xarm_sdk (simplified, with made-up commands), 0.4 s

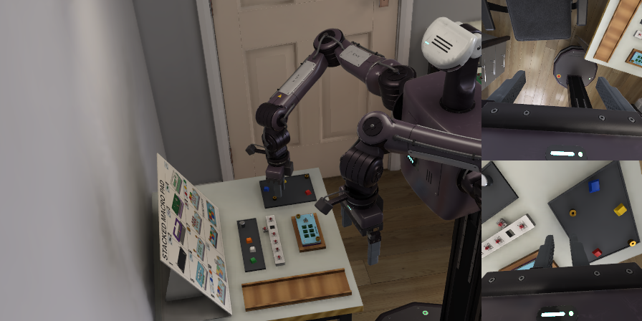R 371 -400 74, 0 1 -100, -61 -79 -1, 24. L 402 192 443, 0 0 -100, 0 -100 0, 110. Base. Camera 877 1077 1532, -20 -74 -65, -94 33 -9
right.set_servo_cartesian([371.4, -399.5, 73.7, -179.6, 0.0, -37.8])
right.set_gripper_position(182)
left.set_servo_cartesian([402.5, 192.0, 442.6, -180.0, 0.0, 0.0])
left.set_gripper_position(850)
base.move(0.0, 0.0, 0.0)

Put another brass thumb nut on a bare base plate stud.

right.set_servo_cartesian([379.3, -433.5, 38.1, -180.1, 0.1, -32.4])
left.set_servo_cartesian([402.9, 191.7, 442.5, -180.0, 0.1, 0.0])
base.move(0.1, 0.0, 0.0)
